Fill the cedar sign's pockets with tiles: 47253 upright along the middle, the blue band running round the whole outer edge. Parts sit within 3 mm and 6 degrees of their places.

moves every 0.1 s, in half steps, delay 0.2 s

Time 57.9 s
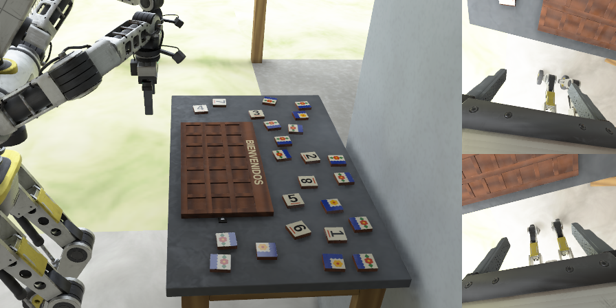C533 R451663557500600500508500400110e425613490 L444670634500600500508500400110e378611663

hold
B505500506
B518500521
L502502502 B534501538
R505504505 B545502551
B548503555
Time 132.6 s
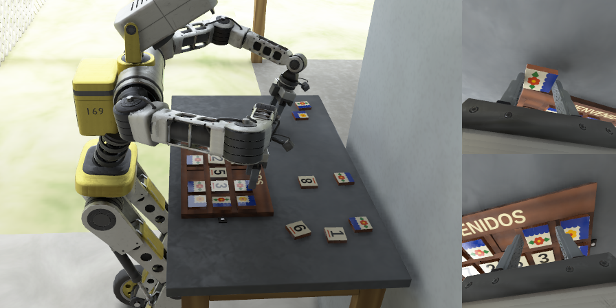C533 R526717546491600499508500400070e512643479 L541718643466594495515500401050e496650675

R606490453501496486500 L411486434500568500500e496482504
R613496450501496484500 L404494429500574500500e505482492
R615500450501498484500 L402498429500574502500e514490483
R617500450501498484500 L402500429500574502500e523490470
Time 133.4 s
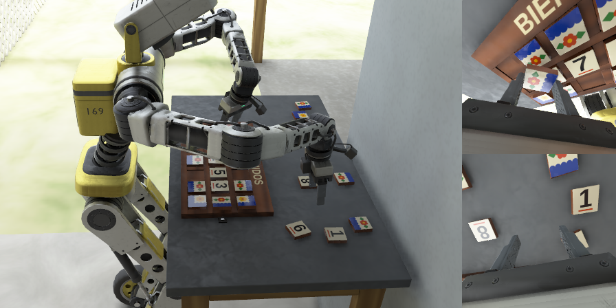C533 R574714525512599502513501401070e512646479 L500714613480594528420501440050e502644666

R594518460501498486500 L421516441500558502500
R573526470501498488500 L438522452500546502500
R554530481501498492500 L455526466500534502500
R533526489501500494500 L472524481498520500500
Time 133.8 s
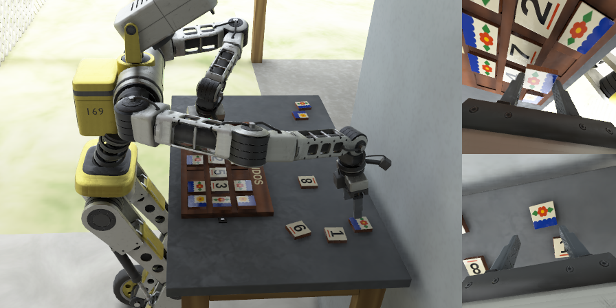C533 R595717515521598504515500401070e517651488 L482717600494593535402500482050e511646646

R514514497 L489512493498508500500
L498502498
hold
hold
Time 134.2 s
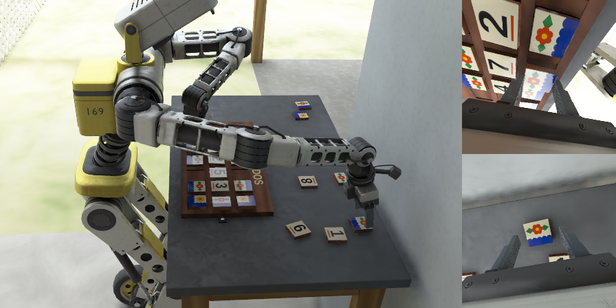C533 R599721514523597504515500401070e518655491 L479720598497594535400500491050e512649640

R506514505 L502508500
R510526505 L502518500
R508530505 L502520500
R502526502 L502518500
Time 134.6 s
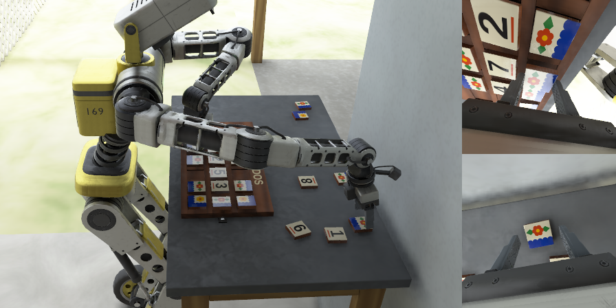C533 R600724514523597504515500401070e519657494 L479722598497594535400500491050e512650640

R500518500498502500500 L500512500
R500510500500502500471 L500506500500500500510
R500504500500500500500 L500504500500500500508
hold
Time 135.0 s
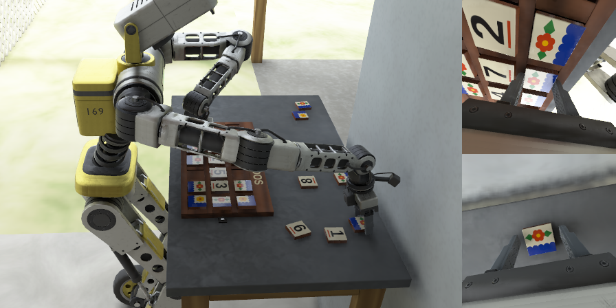C533 R600728515523597503514500401058e519659495 L479725598497594535400500491060e512652640

hold
R500498500 L500498500
R500486500 L500482500
R498468502500498500500 L504464502
R485454509500484500500 L517458512498492500500
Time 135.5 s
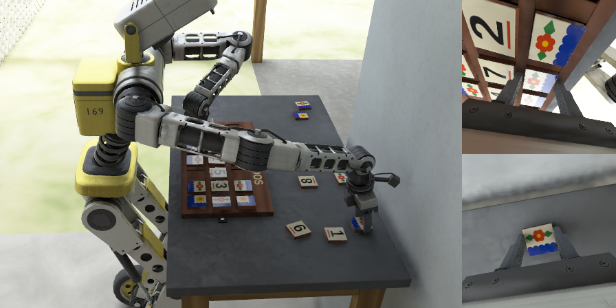C533 R600728514523597503515500401050e519659495 L479724598497594535400500491058e512651640

R470450517500468500500 L536460525494482499512
R451456530500448500500 L557466541492472497500
R434464540500430500500e476472448 L574476555490464497500
R421476549502416502500e476476454 L589486564488456495500
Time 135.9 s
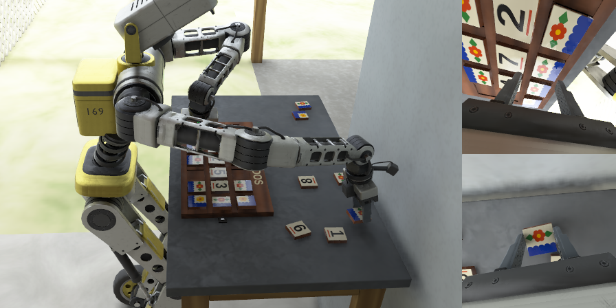C533 R596718517523597507532499405050e516653486 L485715602494595532402500482070e508644654

R413488555502408502500 L600494573486450495500
R411496556500404502500 L606500575487448493500
R409498556500402502500 L606500575489448491500
R409500556500402500500e495502492 L606500575491448489500
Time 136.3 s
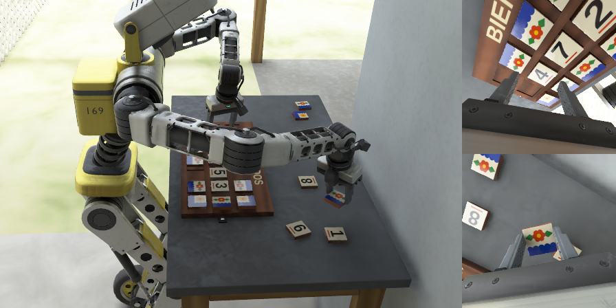C533 R578714528514597519583499444050e511650477 L505713617488597519414499449070e494644677

R409502558502402500500 L606502575491448487500e469502529
R409500556502402502500 L606502575491448487500
R411500556500402502500 L608502576493448485500
R409502556500404500500e516502525 L606502573495448486500
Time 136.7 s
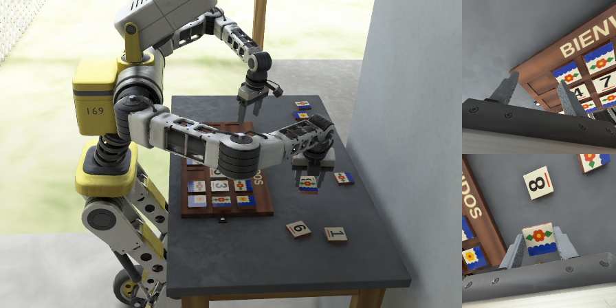C533 R558713541497597523599499517050e511651476 L529713634490599506441500419070e487646684

R409502558500404500500e519496534 L606502573495448484500
R411502556500402500500e524502544 L608502574497450484500
R413506555500404502500e524506548 L604506571497450484500
R422516547500416502500e524508552 L595514560499454484500
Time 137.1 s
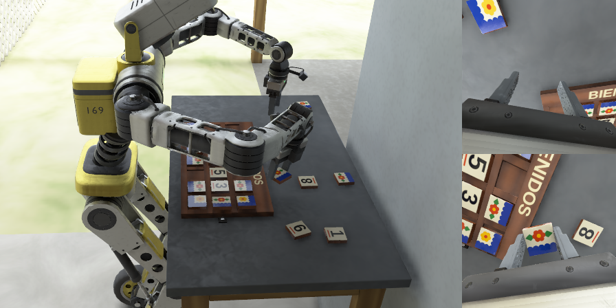C533 R537714554482597514561500579050e515651484 L552713651500600500478500402070e489648682

R434524540500430500500e520510548 L580522551501462488500
R451526530502448500500 L559530535503472490500
R466528521502464500500 L540532522503480492500
R483518511500482500500 L521520508
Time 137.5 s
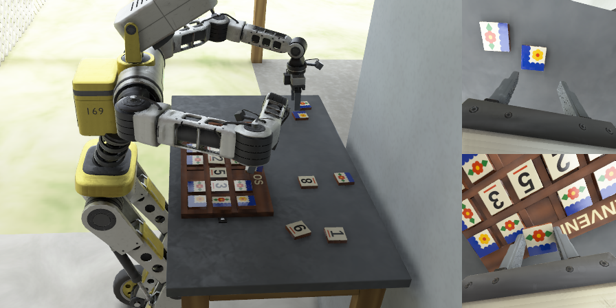C533 R521718564477597501504500600050e519653494 L571717665509600501510500401070e496652675

L508508499
hold
hold
hold
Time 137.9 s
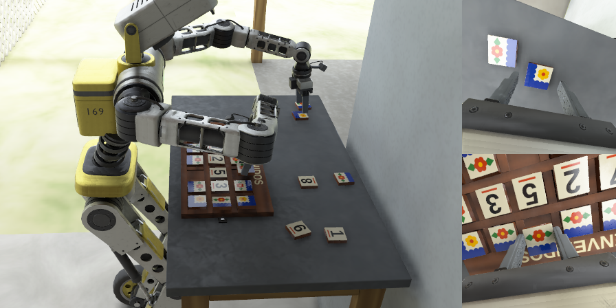C533 R518721566476597498492500600050e520655496 L575720667512599502516500401070e498654673

hold
R500510498 L496516500
R498520498 L492530499
R498522498 L494536499
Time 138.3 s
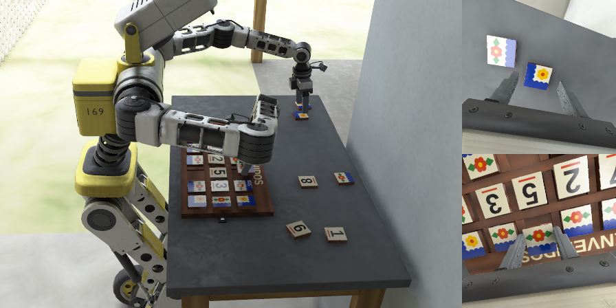C533 R518722565477597498492500600050e520655496 L575722667512599502516500401070e497655673

R500516500 L498532500e502510496
R500514500 L500522500e500502496
R500516500500500500510 L500514500500500500471
R500516500500500500508
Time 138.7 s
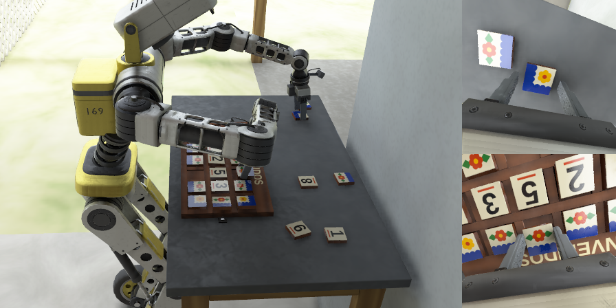C533 R518724565476597498492500600050e520656497 L574728667512599502516500401070e498657673

hold
hold
R500502500 L500496500
R500486498 L500482500
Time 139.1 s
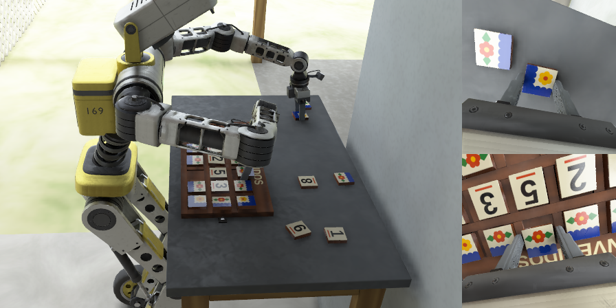C533 R518725565476597498492500600058e520657497 L574729667512599502516500401050e498657673

R504468498 L498466498500502500500
R522458500501500494500 L483454490500514500500
R546460502501498488512 L463450483500528500500
R576470503502498480500 L440458471500544502500
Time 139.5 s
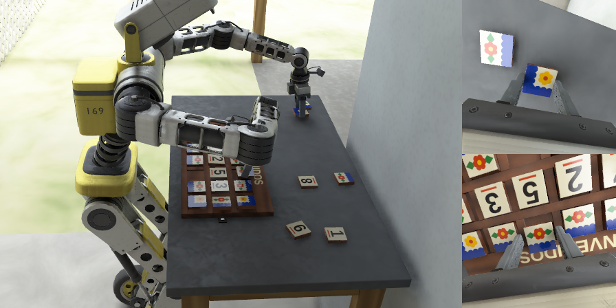C533 R520720565478598498492500600058e520654496 L572722666512599502512500401050e496654676

R598482505502498474500 L421468461498558502500
R618490504503498470500e503480514 L406482452498570502500e439484551
R634494504505496466500e504484518 L394492447500578500500e440488545
R640498504505496462500e504494520 L388498444500582502500
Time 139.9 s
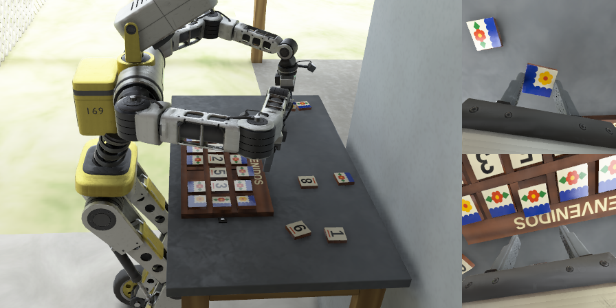C533 R541715566496600500491500600070e520650498 L556715658512599496469500405050e484649687

R640500504503496462500e506502527 L388500444500584502500
R640500504503496462500e507506533 L388504444500584502500
R636502504505496462500 L390506444500582502500
R622510503505498466500 L404512451500572502500
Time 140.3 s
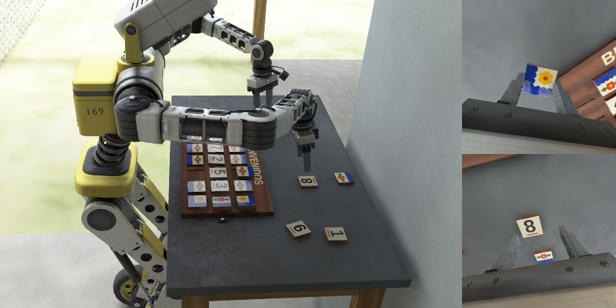C533 R572714567523597503488500599070e522650504 L531715645508599491419501441050e471649694

R602518503504498472500 L419520459500560502500
R576528505504498478500 L438526469500546502500
R552532503503498484500 L458526478500532502500
R526520500 L479516490498516502500
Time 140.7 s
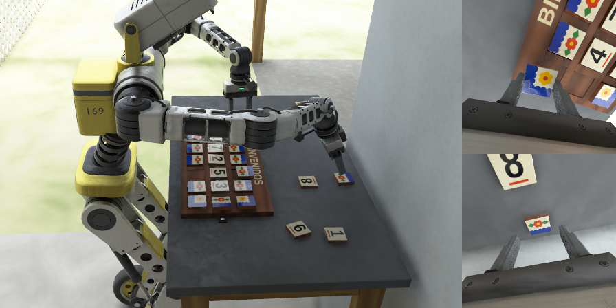C533 R594718567542590506486500599070e523655512 L513719636502599489401500484050e466651697

R508508501
L500500500500500500500
hold
hold
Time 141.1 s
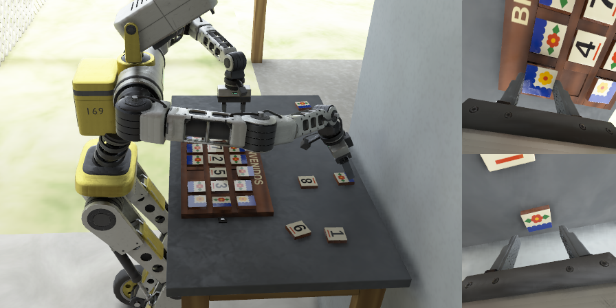C533 R598720567545589507485499599070e523658514 L510721635501599488400500492050e466652697

R500500500
R496502502
R492504501498502500500
R490512501 L500504500
R490522503 L500514502
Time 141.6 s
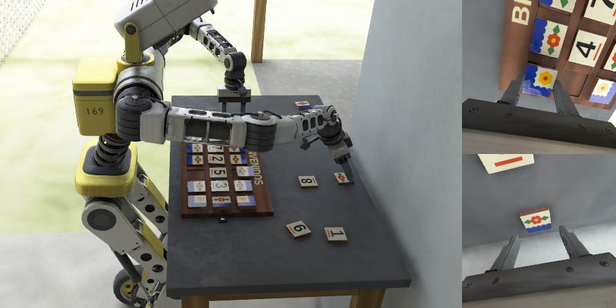C533 R597721567546589506486500599070e523658513 L510721635501599488400500492050e466652697

R492530501500502500500 L500520502
R498530500 L500520502
R500526500 L500516500
R500518500 L500510500
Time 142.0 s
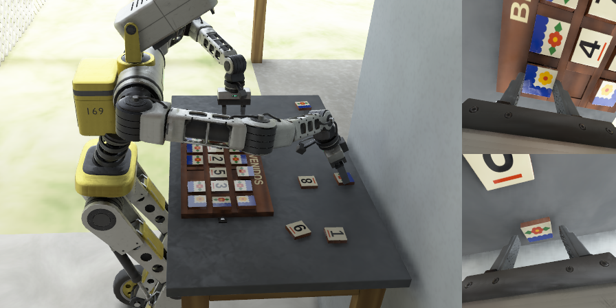C533 R595727568546589506487500599070e522660514 L510724635501599488400500492050e466653697

R500506500500500500471 L500504500500500500510
L500502500500500500508
hold
hold
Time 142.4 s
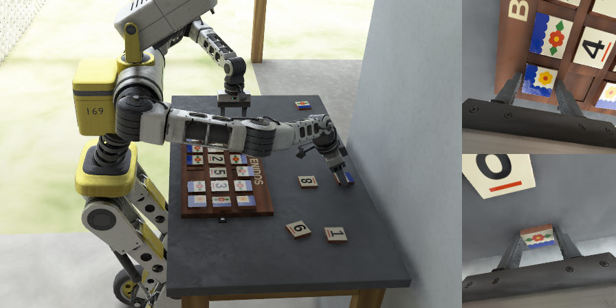C533 R595729568546589506487500599050e522662514 L511726635501599488400500492058e467654697

R500492500e500488498 L500492500
R500476500 L500474500
R492458501500508500500 L506462505502504500500
R472446500500522500500 L515464511504510500500
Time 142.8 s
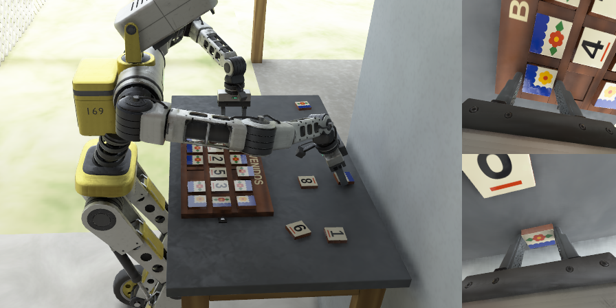C533 R596727568546589506487500599050e522660514 L511723635501599488400500492058e466653697

R452444498500538500500 L530472523508518501512e512482495
R432454496500556500500 L543476532510524499500e519480492
R414468497498572500500 L553482539512530499500
R400482495498584502500 L562490546516538497500
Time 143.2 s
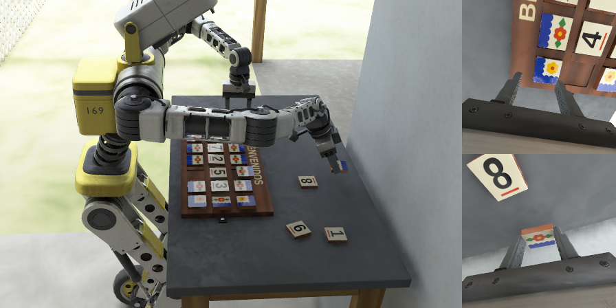C533 R585715567546589493516500599050e523651511 L517716640500600493400500504070e469649696

R392490495500590502500e501492534 L568494550516540495500
R390496496500592500500e499496534 L570496552516540495500
R388498496498592500500e499506532 L568496552517540493500e523490486
R388500496500592502500e500504528 L568498550517540491500
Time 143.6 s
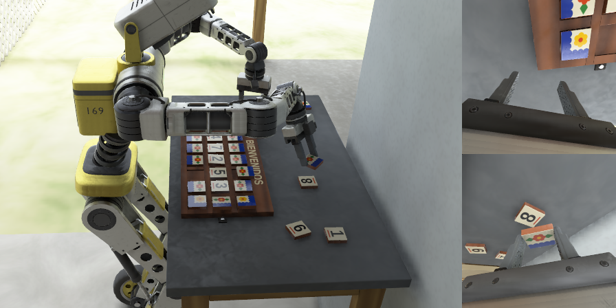C533 R562712566532589467573499568050e523649518 L531714651502600505406500534070e475648692

R388502496500592502500e498482524 L568498550515540489500
R388502494500592502500e497462516 L568500550515540489500
R388500496500592502500e498474500 L568498550515540489500
R388500496500592502500e502500482 L568498548513542489500
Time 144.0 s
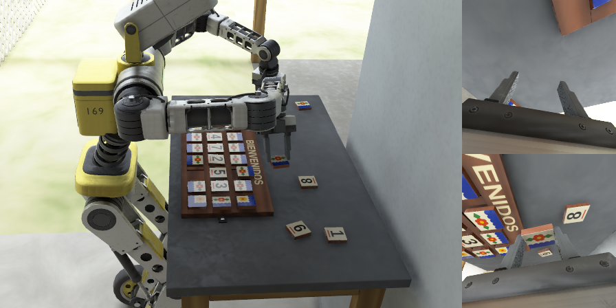C533 R538712565503589454600499506050e522645522 L547714662512598515420500561070e479647690

R388500496500592502500e501508462 L568500550511542487500
R388502496502592502500e501510448 L568500550511540485500
R388502496502592502500e499512442 L568502550509540485500
R388504496500594504500e496520431 L568504550507540485500
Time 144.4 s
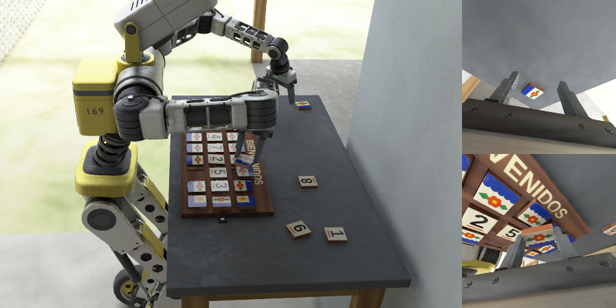C533 R514713564474589463580499441050e522646515 L562714673526595518443500582070e481648688

R396512497500588504500 L562510548507538485500
R410520498502576502500 L555518539505534486500
R428526498502560502500 L544520530503526488500
R448532499500542502500 L532522523503518490500
